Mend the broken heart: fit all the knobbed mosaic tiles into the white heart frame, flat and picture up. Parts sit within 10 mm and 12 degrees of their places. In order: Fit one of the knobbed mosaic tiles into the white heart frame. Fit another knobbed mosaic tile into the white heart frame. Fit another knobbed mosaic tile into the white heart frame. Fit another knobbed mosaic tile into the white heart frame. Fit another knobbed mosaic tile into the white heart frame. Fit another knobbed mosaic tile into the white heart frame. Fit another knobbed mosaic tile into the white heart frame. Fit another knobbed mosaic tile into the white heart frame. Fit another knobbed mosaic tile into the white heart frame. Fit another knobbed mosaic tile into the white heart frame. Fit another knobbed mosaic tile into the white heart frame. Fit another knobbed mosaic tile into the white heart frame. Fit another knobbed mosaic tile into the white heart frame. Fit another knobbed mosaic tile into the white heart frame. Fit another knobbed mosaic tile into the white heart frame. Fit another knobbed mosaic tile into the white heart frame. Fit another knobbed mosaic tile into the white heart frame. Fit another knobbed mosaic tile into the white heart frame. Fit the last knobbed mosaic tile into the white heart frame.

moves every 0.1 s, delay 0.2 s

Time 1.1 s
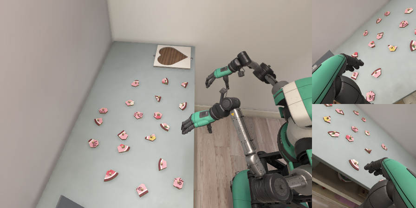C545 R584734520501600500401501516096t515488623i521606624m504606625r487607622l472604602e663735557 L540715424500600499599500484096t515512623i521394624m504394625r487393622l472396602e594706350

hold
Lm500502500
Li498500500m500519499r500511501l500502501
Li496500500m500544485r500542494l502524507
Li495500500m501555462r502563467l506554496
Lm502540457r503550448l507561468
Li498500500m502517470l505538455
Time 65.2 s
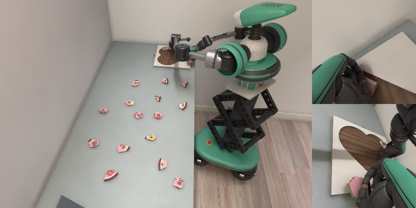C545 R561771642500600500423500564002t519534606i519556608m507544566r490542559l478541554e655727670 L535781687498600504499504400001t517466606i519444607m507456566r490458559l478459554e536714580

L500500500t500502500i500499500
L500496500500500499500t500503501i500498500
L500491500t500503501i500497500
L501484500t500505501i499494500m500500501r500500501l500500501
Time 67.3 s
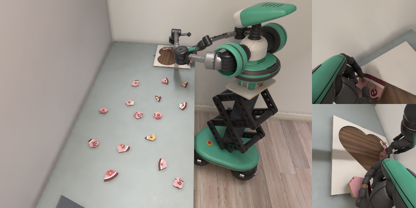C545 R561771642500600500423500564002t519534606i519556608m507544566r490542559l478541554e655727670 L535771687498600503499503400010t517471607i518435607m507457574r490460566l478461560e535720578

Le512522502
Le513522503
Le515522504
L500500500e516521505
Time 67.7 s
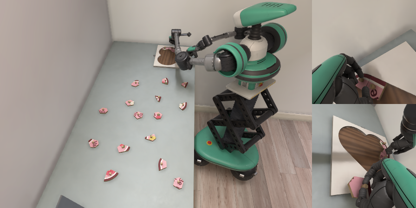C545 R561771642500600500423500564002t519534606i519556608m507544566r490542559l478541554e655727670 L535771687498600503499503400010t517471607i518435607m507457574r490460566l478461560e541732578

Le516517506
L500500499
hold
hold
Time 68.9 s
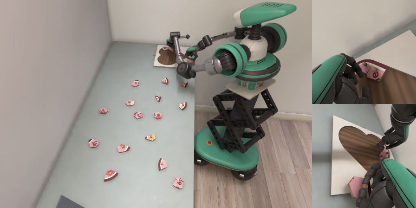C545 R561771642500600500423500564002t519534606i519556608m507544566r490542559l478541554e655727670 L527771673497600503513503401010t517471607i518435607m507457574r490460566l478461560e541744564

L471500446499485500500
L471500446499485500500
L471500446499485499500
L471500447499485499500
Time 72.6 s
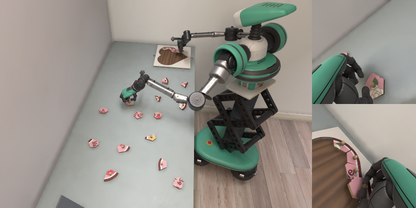C545 R544772677501600504484496599002t518534606i519557608m507544566r490542559l478541554e633724656 L451775532500600500600500494010t517471607i518435607m507457574r490460566l478461560e550738493

R499512500499502498500e493493496 L503508505
R499512500e495497496 L502511504
R499509500 L501512501
R500508500 L501510500
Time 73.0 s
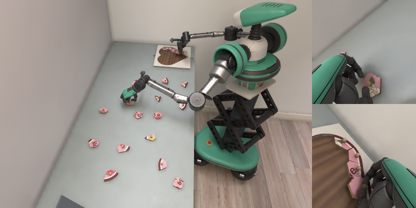C545 R543776677503600504486497599002t518534606i519557608m507544566r490542559l478541554e632722655 L451778534500600500600500494010t517471607i518435607m507457574r490460566l478461560e551738493

R501506500 L500506500
R501505501 L500503500
R500505502
R500504502
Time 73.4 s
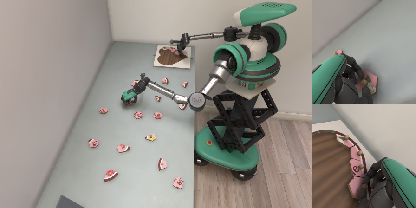C545 R543779677503600504486497599002t518534606i519557608m507544566r490542559l478541554e631723654 L451782534500600500600500494010t517471607i518435607m507457574r490460566l478461560e551739494

R500503501
hold
hold
Rt500502499i500497499 L500500500499500500500t500497500i500502501
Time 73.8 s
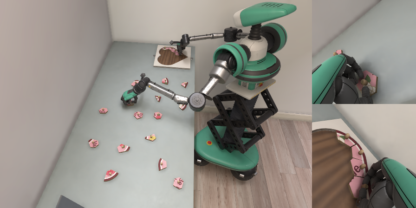C545 R543780678503600504486497599002t518534606i519556608m507544566r490542559l478541554e631724654 L451782534500600500600500494010t517471607i518435607m507457574r490460566l478461560e551739494

R501500500t500501500i500499500 Lt500495500i500505501
Rt500499500i500501500
Rt500498500i500501500 Li501506500
R500496500t500497500i500502499 Li501506500
R500490500t500497501i500503500 Lt500499500i501506500
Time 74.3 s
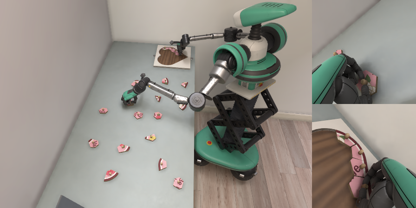C545 R543780678503600504486497599003t518533606i519557608m507544566r490542559l478541554e631724654 L451782534500600499600500494004t517467607i518439609m507457574r490460566l478461560e551739494

R500484497500499500500t500495500i500507500m500500501r500500501l500500501 Lt500501499i500501498
R499480492500497500500t499498500i499506500m500499504r500500502l500500502e501487506 L500499500t500499498i500502497m500500498r500500498l501500498
R498481481500493500500m500499505l500500503e502484508 L500495500m500500497r500500497
R497485469500488500500m500500505r500500502l500500502e504490508 L500489501t501496498i501503499m500500497l501500497
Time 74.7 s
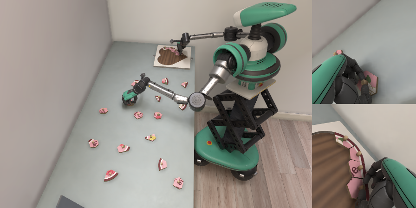C545 R543776677503600503485497599010t518529607i519563608m507544567r490542559l478541554e632721656 L451782534500600499600500494003t517467607i518443608m507457574r490460566l478461560e551739494

R496490455499482500500m500500504r500500502l500500502e504497505 L501483502501502500500t501497499m500500497r500500497
R494493445499478500500r500500502e502500502 L503478504501505500500m500500497r500500497l500500497
R494495441499476501500r500500502e500501499 L507480510500514500500m500500497r500500497
R494497440499476501500r500500502l501500501e497502497 L511486518500525500500m500500497r500499498l500499498
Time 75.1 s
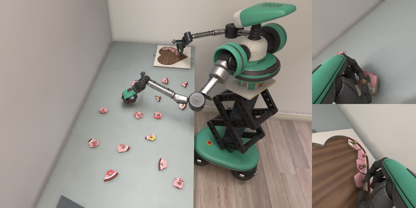C545 R541770661502600504464497593011t517529607i518565608m507543573r490542562l478541557e633718658 L452776535500600500600500492001t518466606i519443608m507456570r490460562l479461557e551738493

R493496440499476500500e495501494 L516491527500536500500
R493497440498476500500l500499501e492501491 L520497533500544500500
R493496440498476500500r500499501l500499501e491500490 L521498535501547500500m500499500r499499499l500499499
R494497441498476500500e489500488 L521499536501547500500
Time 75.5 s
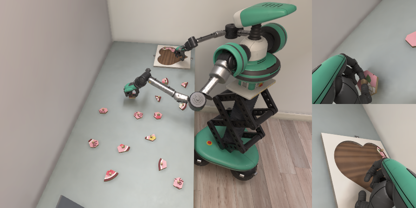C545 R538769635500600503433498574011t517529606i518565608m507543574r490542564l479540558e631719655 L457771544501600499587499451001t518466606i519443608m507456566r491459560l479460554e550736492

R495497447499479500500r500499501 L521500536501547500500
R495496455499482500500 L521499535501547500500
R496498468499487500500 L520499533500544500500
R498499480499492500500 L518499531500541500500
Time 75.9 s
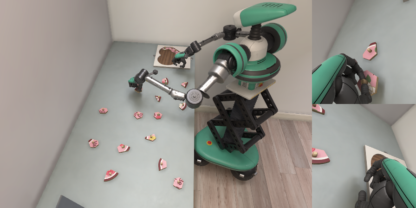C545 R536767610500600501412499548011t517529606i518565608m507543574r490540565l478539559e626719650 L467771559500600499534499406001t518466606i519443608m507456566r490459559l478459553e543731497

R499499490499496500500 L517499529501539499500
R500499496 L517500528501538499500
L517500528500538500500
L517500528500537500500
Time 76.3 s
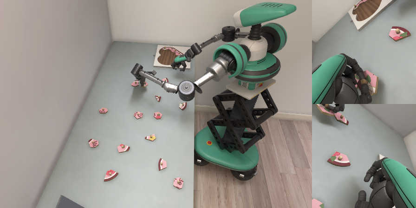C545 R535767603500600500407500538011t517529606i518565608m507543574r490540566l478539559e624719648 L474771571500600499479500402001t518466606i519443608m507456566r490459559l478459553e535727505

L516500526500534500500
L512500520500526500500
L508501514500518500500
L505502508500511500500
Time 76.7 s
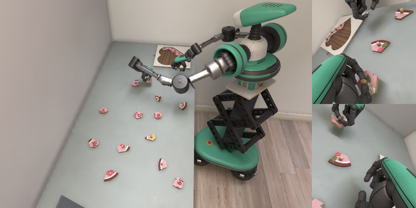C545 R535767602500600500407500538011t517529606i518565608m507543574r490540566l478539559e624719648 L482772584500600500427500431001t518466606i519443608m507456566r490459559l478459553e529730526

R500500499500499500500 L503502504500505500500
hold
hold
L500500499500500500500
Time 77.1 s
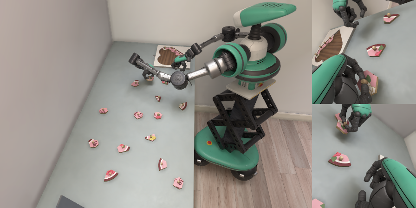C545 R535767602500600500407500537011t517529606i518565608m507543574r490540566l478539559e625719648 L483772587500600500419500442001t518466606i519443608m507456566r490459559l478459553e528730530

B501499496
B504498485
B508495471
B511493457
L501500503 B514491446
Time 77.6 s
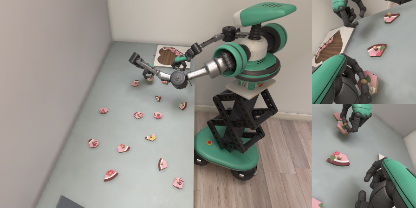C545 R536767606500600500408500540011t517529606i518565608m507543574r490540566l478539559e628719650 L484772593500600500417500445001t518466606i519443608m507456566r490459559l478459553e527731538

R501499502 B517489437
B518488431
B518488428
B518488428
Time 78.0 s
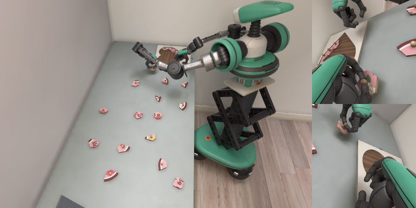C545 R545767633500600500416500555011t517529606i518565608m507543574r490540566l478539559e645719661 L491773629500600500408500460001t518466606i519443608m507456566r490459559l478459553e524731569

B518488432
B516489439
B513491449
B510494461
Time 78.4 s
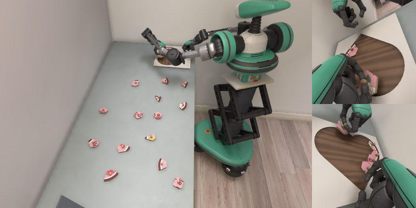C545 R562767663500600500430500571011t517529606i518565608m507543574r490540566l478539559e665719669 L509773670500600499402500480001t518466606i519443608m507456566r490459559l478459553e528731603

B507496474
B503498488
hold
hold
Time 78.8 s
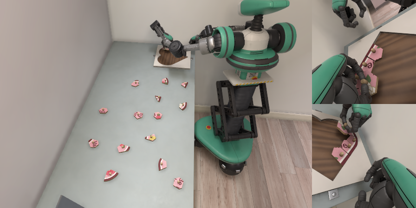C545 R573767676500600500438500578011t517529606i518565608m507543574r490540566l478539559e673719671 L521773689500600499400500491001t518466606i519443608m507456566r490459559l478459553e531731617

hold
hold
hold
L499507500500499498500
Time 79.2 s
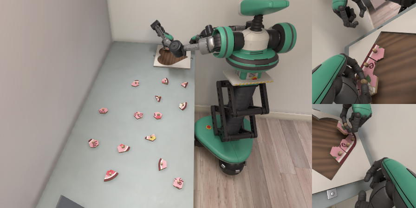C545 R573767676500600500438500578011t517529606i518565608m507543574r490540566l478539559e673719670 L521772688500600500400500491001t518466606i519443608m507456566r490459559l478459553e531731617

L497514500501498496500
L497513500
L499508500
L501504500
